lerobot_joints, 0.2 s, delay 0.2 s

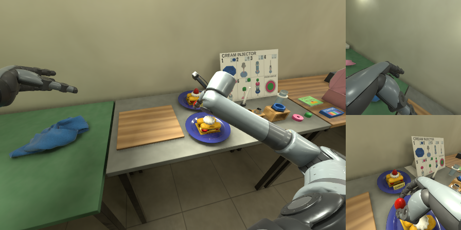R joints 13 65 -8 125 35 -88 106, 578 -359 129, 39 30 -87, 50 -86 -8, 14, tips 17 25 123, 25 67 125, 6 44 70, -13 41 62. L joints 48 69 -12 121 -123 70 -75, 573 112 332, 49 -70 -52, -84 -55 -5, 96, tips 17 13 122, 29 -106 123, 6 -107 125, -18 -107 121. Torso joints 587. Base. Head -23 39. Camera 129 -34 503, 71 -31 -63, -40 -92 0
{"right_j1.pos": 13.0, "right_j2.pos": 64.9, "right_j3.pos": -7.9, "right_j4.pos": 124.8, "right_j5.pos": 35.2, "right_j6.pos": -87.7, "right_j7.pos": 105.9, "right_grip.pos": 14, "right_thumb_x.pos": 16.8, "right_thumb_y.pos": 25.2, "right_thumb_z.pos": 123.5, "right_index_x.pos": 25.3, "right_index_y.pos": 66.8, "right_index_z.pos": 124.6, "right_middle_x.pos": 5.6, "right_middle_y.pos": 43.8, "right_middle_z.pos": 69.9, "right_ring_x.pos": -13.3, "right_ring_y.pos": 41.2, "right_ring_z.pos": 62.3, "left_j1.pos": 47.7, "left_j2.pos": 69.2, "left_j3.pos": -12.2, "left_j4.pos": 120.7, "left_j5.pos": -123.3, "left_j6.pos": 69.8, "left_j7.pos": -74.7, "left_grip.pos": 100, "left_thumb_x.pos": 16.8, "left_thumb_y.pos": 12.6, "left_thumb_z.pos": 122.0, "left_index_x.pos": 29.1, "left_index_y.pos": -106.0, "left_index_z.pos": 123.5, "left_middle_x.pos": 5.6, "left_middle_y.pos": -106.9, "left_middle_z.pos": 124.6, "left_ring_x.pos": -18.0, "left_ring_y.pos": -107.0, "left_ring_z.pos": 121.0, "t1.pos": 587.4, "forward.pos": 0.0, "left.pos": 0.0, "turn_left.pos": 0.0, "pan.pos": -23.3, "tilt.pos": 39.1}

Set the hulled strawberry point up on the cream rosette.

{"right_j1.pos": -6.2, "right_j2.pos": 65.1, "right_j3.pos": 7.2, "right_j4.pos": 131.8, "right_j5.pos": 35.9, "right_j6.pos": -83.7, "right_j7.pos": 102.5, "right_grip.pos": 10, "right_thumb_x.pos": 16.8, "right_thumb_y.pos": 27.9, "right_thumb_z.pos": 122.6, "right_index_x.pos": 25.4, "right_index_y.pos": 64.4, "right_index_z.pos": 124.0, "right_middle_x.pos": 5.6, "right_middle_y.pos": 43.8, "right_middle_z.pos": 69.8, "right_ring_x.pos": -13.2, "right_ring_y.pos": 41.3, "right_ring_z.pos": 62.2, "left_j1.pos": 47.8, "left_j2.pos": 69.2, "left_j3.pos": -12.3, "left_j4.pos": 120.5, "left_j5.pos": -123.3, "left_j6.pos": 69.9, "left_j7.pos": -74.7, "left_grip.pos": 100, "left_thumb_x.pos": 16.8, "left_thumb_y.pos": 12.6, "left_thumb_z.pos": 122.0, "left_index_x.pos": 29.1, "left_index_y.pos": -105.9, "left_index_z.pos": 123.5, "left_middle_x.pos": 5.6, "left_middle_y.pos": -106.9, "left_middle_z.pos": 124.6, "left_ring_x.pos": -18.0, "left_ring_y.pos": -107.0, "left_ring_z.pos": 121.0, "t1.pos": 586.6, "forward.pos": 0.0, "left.pos": 0.0, "turn_left.pos": 0.0, "pan.pos": -23.3, "tilt.pos": 39.1}
